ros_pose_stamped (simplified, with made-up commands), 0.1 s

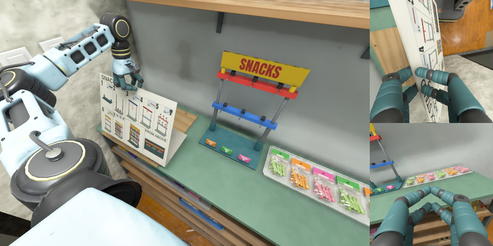R 285 -265 155, 97 10 -21, 6 -98 -19, 0, tips 19 -7 130, 19 6 130, -19 7 130, -19 -6 130. L 342 563 314, -10 -2 -99, -99 1 10, 0, tips 19 -18 113, 19 -29 133, -19 -21 133, -19 -11 114. Base. Head 42 46. Camera 111 56 663, 52 46 -72, 67 -74 0
right_pose: {position: {x: 0.2855, y: -0.2653, z: 0.1548}, orientation: {x: -0.776, y: 0.036, z: -0.623, w: 0.090}}
right_gripper: {position: 0.0000}
right_thumb: {thumb_x: 0.0185, thumb_y: -0.0073, thumb_z: 0.1304}
right_index: {index_x: 0.0186, index_y: 0.0059, index_z: 0.1301}
right_middle: {middle_x: -0.0186, middle_y: 0.0073, middle_z: 0.1301}
right_ring: {ring_x: -0.0186, ring_y: -0.0058, ring_z: 0.1304}
left_pose: {position: {x: 0.3419, y: 0.5626, z: 0.3144}, orientation: {x: 0.702, y: -0.710, z: -0.028, w: 0.043}}
left_gripper: {position: 0.0000}
left_thumb: {thumb_x: 0.0187, thumb_y: -0.0182, thumb_z: 0.1126}
left_index: {index_x: 0.0186, index_y: -0.0287, index_z: 0.1331}
left_middle: {middle_x: -0.0186, middle_y: -0.0210, middle_z: 0.1334}
left_ring: {ring_x: -0.0186, ring_y: -0.0107, ring_z: 0.1138}
base: {forward: 0.0000, left: 0.0000, turn_left: 0.000}
head: {pan: 0.734, tilt: 0.802}

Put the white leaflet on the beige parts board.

right_pose: {position: {x: 0.2855, y: -0.2655, z: 0.1547}, orientation: {x: -0.776, y: 0.037, z: -0.623, w: 0.091}}
right_thumb: {thumb_x: 0.0185, thumb_y: -0.0044, thumb_z: 0.1295}
right_index: {index_x: 0.0186, index_y: 0.0034, index_z: 0.1291}
right_middle: {middle_x: -0.0186, middle_y: 0.0046, middle_z: 0.1287}
right_ring: {ring_x: -0.0186, ring_y: -0.0023, ring_z: 0.1291}
left_pose: {position: {x: 0.3396, y: 0.5810, z: 0.3014}, orientation: {x: 0.702, y: -0.710, z: -0.033, w: 0.039}}
left_thumb: {thumb_x: 0.0186, thumb_y: -0.0229, thumb_z: 0.1078}
left_index: {index_x: 0.0186, index_y: -0.0194, index_z: 0.1308}
left_middle: {middle_x: -0.0186, middle_y: -0.0090, middle_z: 0.1306}
left_ring: {ring_x: -0.0186, ring_y: -0.0141, ring_z: 0.1111}
base: {forward: 0.0000, left: -0.0002, turn_left: 0.000}
